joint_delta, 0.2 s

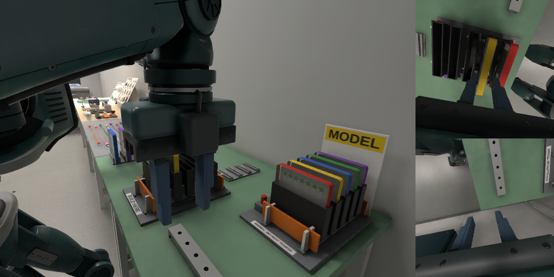R joints 93 105 -71 129 -76 108 -65, 251 -428 213, 0 0 -100, 100 1 0, 40. L joints 114 2 -101 94 -67 79 -2, 367 -76 184, 0 0 -100, -100 -1 0, 27. Torso joints 348. Base. Camera 154 -623 358, 53 80 -28, 84 -55 1

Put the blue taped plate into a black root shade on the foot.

L511579499590495497510500 B500500500
